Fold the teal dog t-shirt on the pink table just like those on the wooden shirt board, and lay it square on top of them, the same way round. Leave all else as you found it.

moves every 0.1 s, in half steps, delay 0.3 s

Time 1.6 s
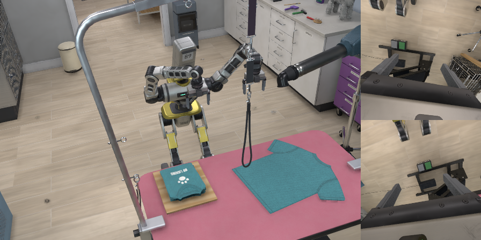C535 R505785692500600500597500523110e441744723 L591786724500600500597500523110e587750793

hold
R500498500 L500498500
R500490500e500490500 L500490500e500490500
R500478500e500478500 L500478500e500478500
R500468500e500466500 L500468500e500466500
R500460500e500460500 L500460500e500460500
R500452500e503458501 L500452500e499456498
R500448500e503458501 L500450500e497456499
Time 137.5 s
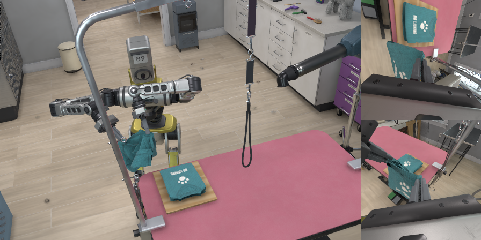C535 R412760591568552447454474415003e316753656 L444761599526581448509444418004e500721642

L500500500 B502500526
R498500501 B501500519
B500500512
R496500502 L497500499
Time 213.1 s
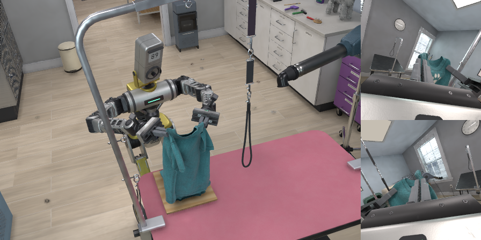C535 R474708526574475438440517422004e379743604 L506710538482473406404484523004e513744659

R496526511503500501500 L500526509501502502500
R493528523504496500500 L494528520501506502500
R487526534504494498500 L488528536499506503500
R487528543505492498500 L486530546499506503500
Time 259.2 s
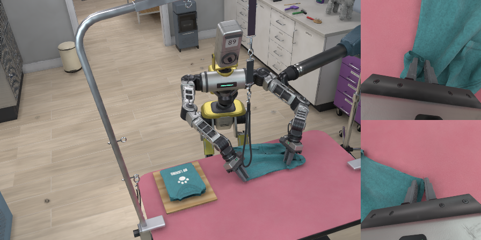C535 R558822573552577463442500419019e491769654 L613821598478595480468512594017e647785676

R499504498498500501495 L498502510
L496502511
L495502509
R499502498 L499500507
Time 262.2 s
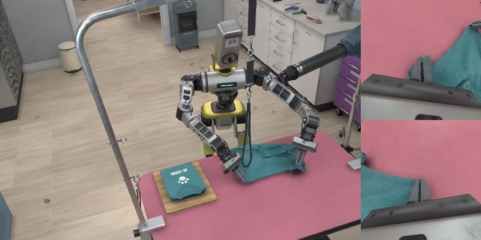C535 R556818567555564447431500428003e485769655 L621807577466581452419501558004e644781673

R493500485493512494500 L517506464482476504500
R494500487493510494500 L518510463483476506500
R494502487493510494500 L517512464481476506500
R493502485493512494500 L517514464481476506500
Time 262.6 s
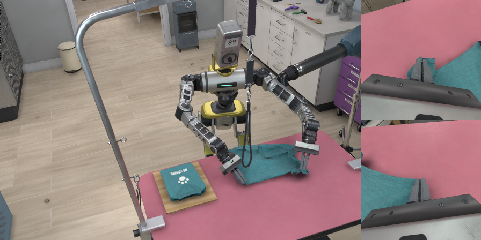C535 R554819564553559439425499434003e485768655 L625808569472572437410503543004e644784674

R495500485493512494500 L517514466482476504500
R493500484493510494500 L517518466482474504500
R492500482493512494500e517488499 L517520466483474506500e491512500
R493500484493510494500e517494499 L520522467483476506500e475520494
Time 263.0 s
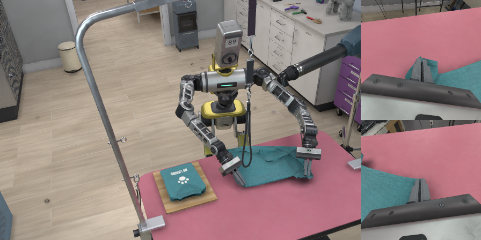C535 R553819561550553432420499440003e486766654 L628811561481562424404503526004e643787674

R499504489496508495500 L520520467482476504500
R496502486496510495500 L517524470483476506500
R490502487496510495500 L511516482488484503500
hold
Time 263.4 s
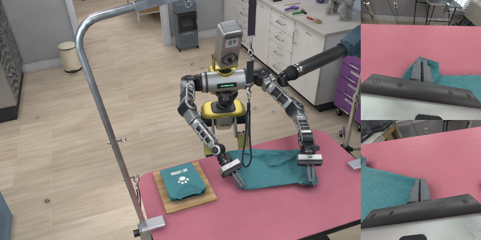C535 R552818558548548426416499445003e489764654 L632815554494551414400501508004e640791673

hold
hold
L502500499
hold
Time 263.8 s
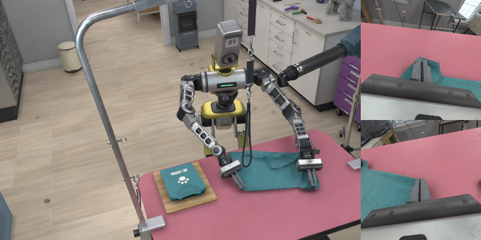C535 R551819556545545423414500449003e487770654 L634817551501545411400500499004e636793672

L501496502
R500498500 L500480513502496499500
R498494501500498500500 L501462526502492499500
R498492501500496500500 L501454537503492501500
R498492501 L500458539504492500500
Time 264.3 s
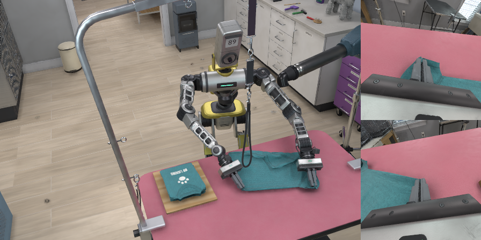C535 R551819556545545423414500449003e487770654 L634817551501545411400500499004e636793672

R499492503501498502500 L499464542504492500500
R502492505501496502500 L499472542504492500500
R511496510500490500500e524458500 L500478544504490500500e516502510
R504492509500490500500e543436502 L501482546506490499500e520504520
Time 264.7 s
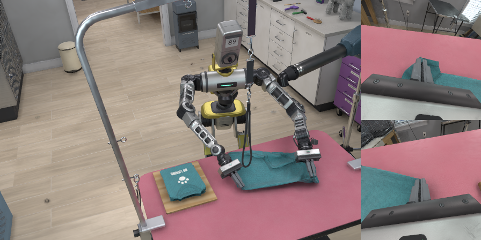C535 R551817556547545424415500448003e487768654 L633807559506547412400500494004e642794676

R491478504501492502500e531440506 L498484549507490501500e523504520
R488476508501490502500e507460506 L498486554507490501500
R493482514503488501500e493474503 L497488556507488501500
R497492517503488501500e490482502 L499494555509488500500
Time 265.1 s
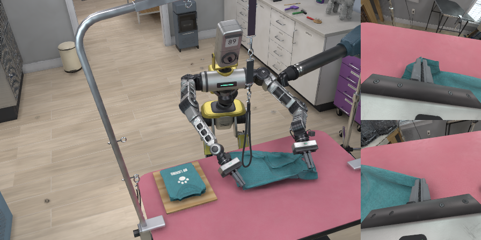C535 R552816558551546427418500442003e491760654 L633803568511551414401500487004e647795681

R498496521501486502500e487486501 L500498553510488502500
R498500525502482504500e481492502 L499504551511486504500
R497502528502478504500e477494504 L499510551512486503500
R497502532503478503500e475494503 L500514548512486501500
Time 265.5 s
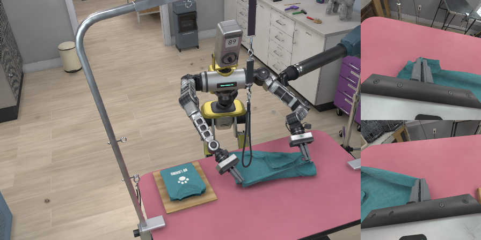C535 R551812561557547433424500435003e491753655 L632801580517555418402500479004e652796685

R498502534503478501500 L501516546512486501500
R498502534501478502500 L500518544512488503500
R498504529502478504500 L499516540511490504500
R498506525502478505500 L500516538508490503500
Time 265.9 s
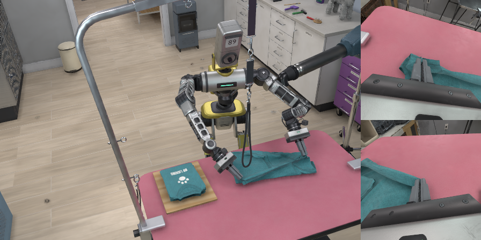C535 R550812567566549443434500424003e487752656 L632803591524562425405500470004e654797688

R497510523502480505500 L501516535507492501500
R497514523503480507500 L500516533505494502500
R498518521503480507500 L500516533505494502500
R499520518502480505500 L501516530507492501500
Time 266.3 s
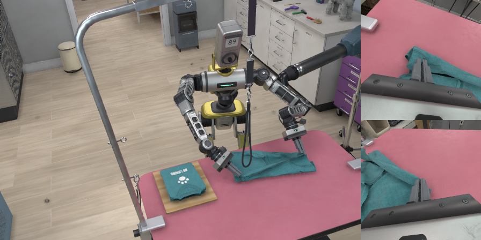C535 R550813573573551455448500415003e485750656 L632806599527567431407500463004e656798690

R500516513502486504500 L500512520
R498506505501494502500
hold
hold
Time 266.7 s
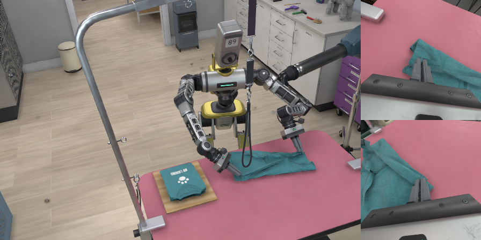C535 R550817578576555467460500408003e485753656 L632809606529570435409500459004e657799693

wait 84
R498500496500502500500 L501498497
R499494478497512499500 L500494480497502499500
R498488461496526495500 L497490460495504498500
R499488454495532494500 L495490452495506498500
R497490455495532494500 L495490450495508498500
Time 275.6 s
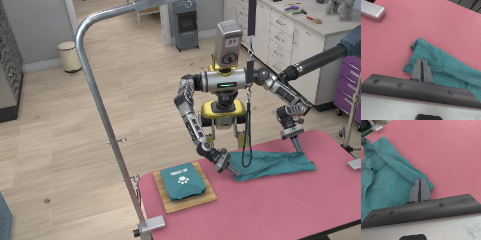C535 R550817578576556468461500408003e485754656 L631810606529570435409500459004e657799693

R498494457496532495500 L494492454494508496500
R498496461496532495500 L493494457494508496500
R499498465495534494500 L493498457495508498500
R498500468496532495500 L492498458493508499500
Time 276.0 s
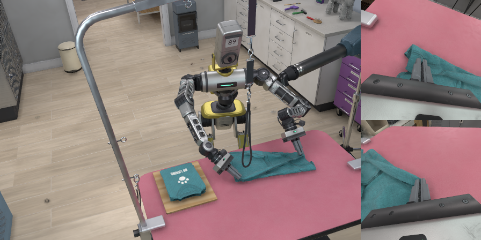C535 R550815570570552451443499418003e486754655 L631808597527568432407500463004e654799689

R497510470498528496500 L490502458492506497500
R500518471497522497500 L491506460494506496500
R500522476497520499500 L491510465495504498500
R501520482497516499500 L491512476496504500500
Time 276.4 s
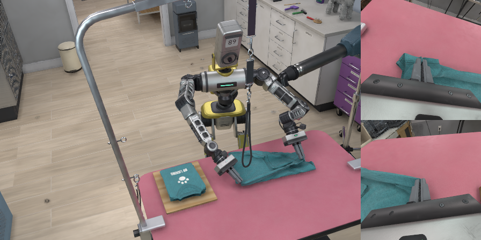C535 R550815562559547434426500433003e487757655 L629807589524565428405500468004e651798685

R500512496500506500500 L494516492
R496504506500494500500 L494518507502498499500
R497496517500488500500 L492516521503494501500
R495500522501488502500 L489516529503494501500
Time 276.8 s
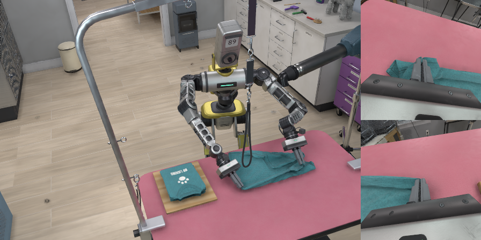C535 R550819557549546426417500445003e490763654 L627809581523562425404500471004e648799683

R497498528501488502500 L493516532504494500500e515500513
R496500530503488501500 L494514531e520490511
R495500528503486501500 L494508531505494502500e516492510
R497500528501486502500 L494506529505494502500
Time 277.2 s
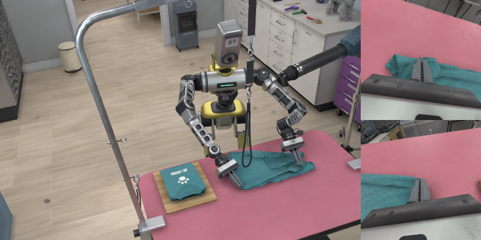C535 R549819560553546429420500440003e486762655 L626813585524563426405500469003e648801684

R497500528501486502500 L495504527505494502500
R496500530503486501500 L495504527505494502500
R496500530503486501500 L495504528505494502500
R497502532503486501500 L495504528505494502500
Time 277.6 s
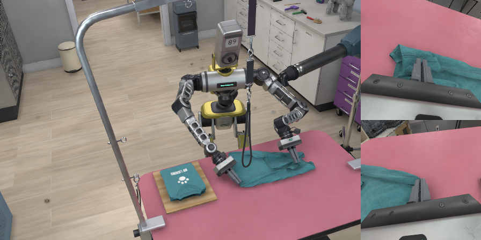C535 R548819566559547435426499432003e481760655 L624815592526565429406500465003e651799686

R497500532501484502500 L497502528505492502500
R496500530501486502500 L496502526e508492503
R498502521501492502500 L499502516503496501500
L501500506
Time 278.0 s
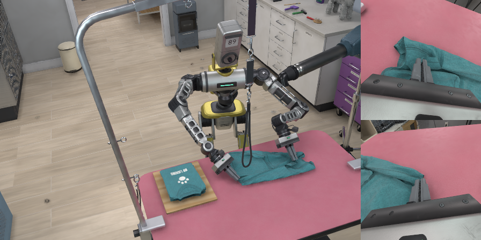C535 R548819572565549442434500425003e477757656 L623816597528568432408500461003e651800688

hold
R500500500
hold
R500500500500500500507 L500498500500500500510
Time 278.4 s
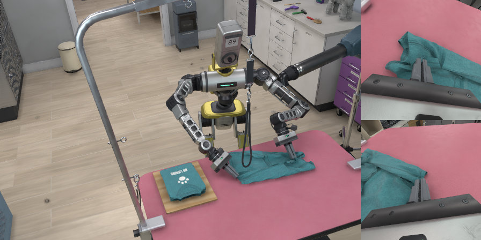C535 R547819577568550447439500421003e474755657 L623816601530570435409500459003e653799688

R500500500503506501500 L498494505
R501500502503514501508 L498488510500500500516
R502500504501518502500 L497486512
R501504506501520502500 L498486514
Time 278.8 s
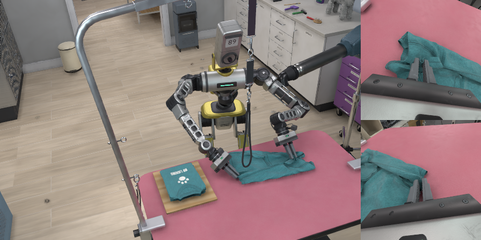C535 R547819576568550446438500421009e475755657 L623816601530570435409500459013e653799688

R500502509503520503500 L497490517
R503502516503520503500e479522503 L496494520e513488505
R505502522503518503500e474534505 L497496521e516484506
R504504529503518503500 L496496520e514486507
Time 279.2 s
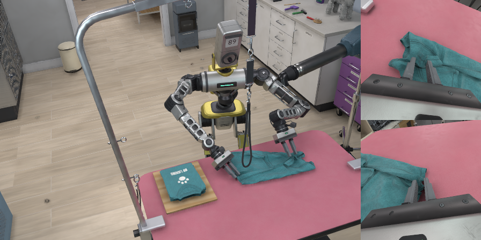C535 R548819578560551438428500430017e472756658 L622813604530570435409500459028e653799688

R505500531503518503500 L494496516
R505498531504516505505 L497494512500500500503
R503488531503500512500 L496480506
R503476530500482520505 L494468501e500478487
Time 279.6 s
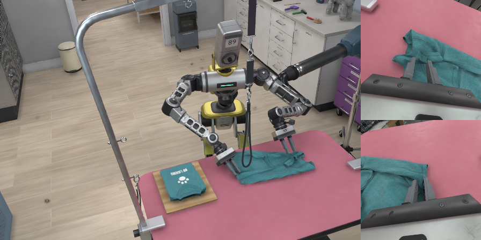C535 R548820583550554432419500441017e467762659 L621812608530570435409500459028e656796690

R500468529499474522500 L488462497e500466480
R501468530501472522500e508426512 L485466496500500500503e500464480
R499476531502472523500e506440513 L485480496505502502500
R497486532500472524504e503458512 L483492497511504504500
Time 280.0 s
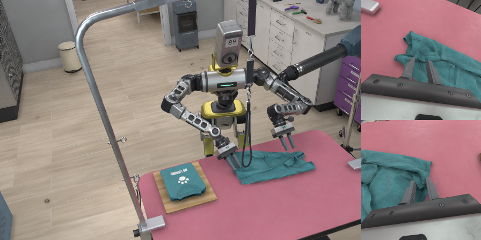C535 R549816589546560435422492438027e467757659 L620807609530569434409500459031e656794689

R499490531499472522500e500472509 L481500493513504505500
R500492533502472523500e495482509 L479500492513504505500
R498492534502472523500 L479500492513504505500e484488479
R498494534500472524500 L476500491513504505503e484484479
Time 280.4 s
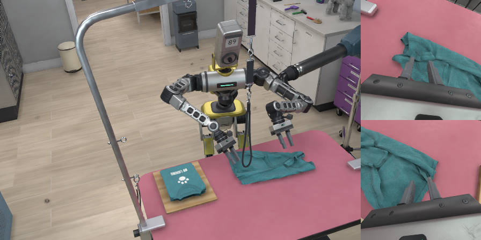C535 R549812596548568444438481424031e468745662 L616804609527573437408500460034e655789685

R498494534500472524500 L474500490513504505500
R498494534500470524504 L474502490513504505500
R495494533502472523500 L471502489513504505500
R495496533501472522500 L470500487513504505500
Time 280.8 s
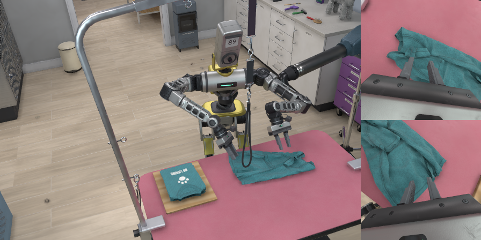C535 R548810603545577454459472413031e467741664 L612803607523580444407501463037e652786680

R496498535499472522500 L467500486513504505500
R497496537500472524503 L465502485513504505500
R497496537500472524500 L464502483511504506500
R494498536502472523500 L461502483511504506503
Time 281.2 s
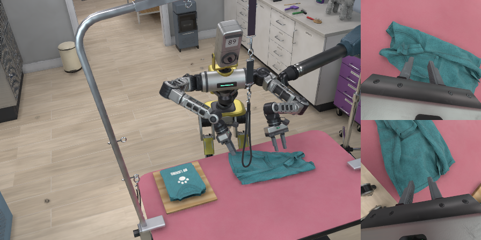C535 R547809610541584464483468407035e466739664 L605804604519586452406501466037e646785675

R495500537502472523500 L459504483513504505500
R496500535501474522500 L461504483513504505500
R497500521500484513500 L477502488
L492500497
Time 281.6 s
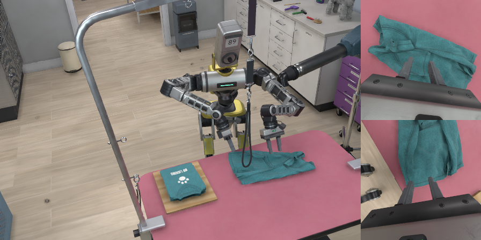C535 R546808618532591472509468406038e468737665 L597804601514591460405501468040e638783670

hold
R500500500 L500500500
hold
hold
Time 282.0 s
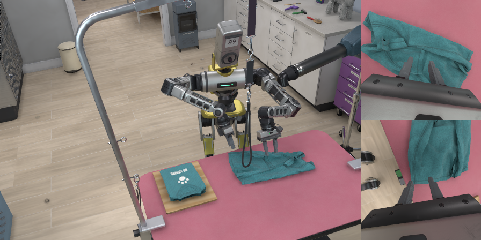C535 R546808622527593475521469407038e469735665 L593805599512593464405500470040e633782667

hold
R502516504513500499500 L500522496501498502500
R501530506525498497500 L499542494503494501497
R501536506530498497500 L500550491504492500500
R501532506530498497500 L499544494503492501500
R501528506530498497500 L500538496503492501500
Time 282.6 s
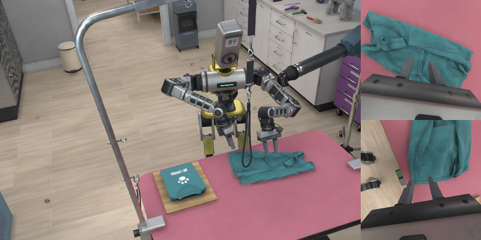C535 R546809622527594478520472406038e469737665 L593806599511593464405500469040e633782667

R502526504527498496500 L501532497503492501500
R501528502516500497500 L499526498
R500526500506500499500 L500522500
R500522500 L500518500
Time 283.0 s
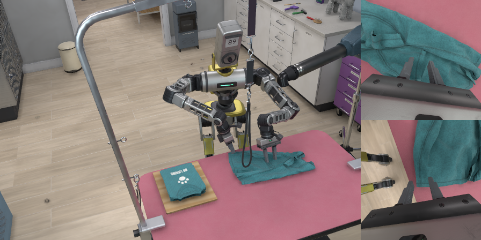C535 R546816624529596499521493403038e471746661 L593816597513594468407500464037e631786667

R499516498500500500489e504498500 L500512500500500500490
Re503496501 L501506502
R499504503500500500491 L503502503500500500490
L505500502
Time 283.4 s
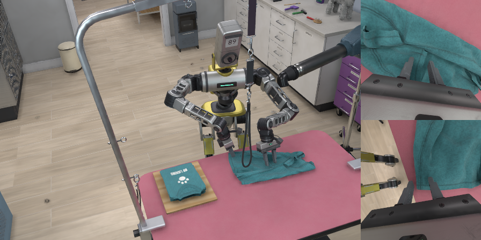C535 R546822624530595507522500402038e472750659 L593821597513594468408500462037e631788668

R499504503501500502491 L505500502500500500491
R498504505 L508500503
R498504505501500502495 L508500503501500502495
R497504503500500500495 L508500503500500500495
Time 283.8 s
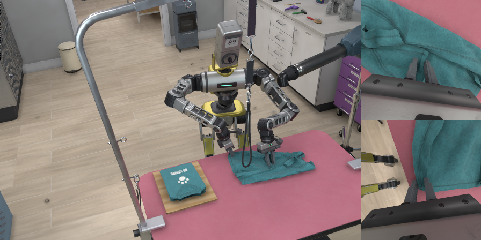C535 R546822623531595506521499402019e472750659 L594822597513594468408500462018e631789668

R499504503 L505500502500500500500
hold
hold
R497502503 L501494502500500500490
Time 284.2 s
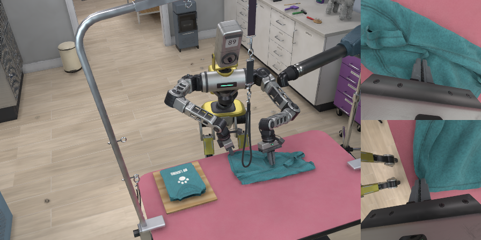C535 R546822624531595506521499402003e472750659 L595821598513594468408500462003e633789669

R498498505 L502484504
R498492510 L502468510
R498488510 L504462514
R499490507 L502474510
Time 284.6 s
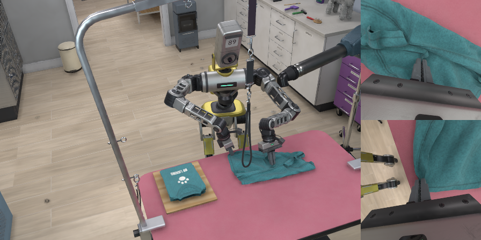C535 R546822624531595506522499402003e472749659 L596821598513594468408500462003e633789669

R499496503
hold
L499500498
hold
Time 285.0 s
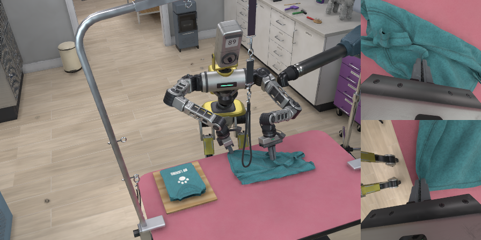C535 R546821626530595506521499402003e471748660 L596815601513594468408500462003e634786669

hold
R498500501 L508484523501488502500e518486505
R499502503 L516470545502476504500e533472509
R498502505 L519466557503470503500e538462511
R498502505 L518476558503470503500e536462512
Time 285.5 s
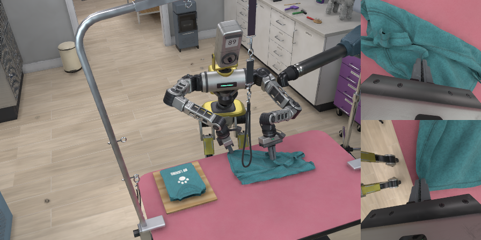C535 R546820626530595506521500402003e471748660 L596815601513594469408500461003e634786669

R495500504 L516482559503470503500e534460513
R497500503 L515488561503470503500e533462516
R497500503 L514496564503470503500e532466518
R497502503 L513504567503468503500e534468522
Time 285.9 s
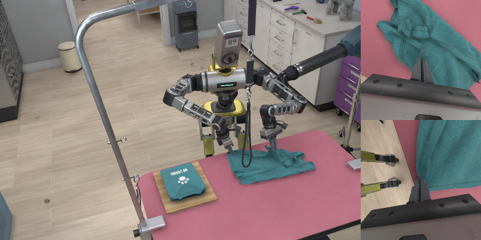C535 R545821626530595506521500402003e470748660 L600808612518595473418499442003e642779671

R498502505 L514508570504468505500e533474524
R498502505 L513508571504470505500e531474525
R498500505 L510512566503470503500e528474522
R495502504 L508514560503470503500e522478519
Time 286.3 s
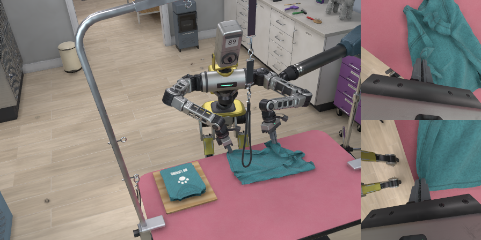C535 R545821627530595506522500402003e469748660 L603808626521595479433498425003e650772675

R497500503 L506514552503476503500e519482518
R497502503e500494500 L506514546503482503500e516482517
R498504505e498504501 L505520540503484501500e515484513
R498502505 L503522536503484501500e509496511
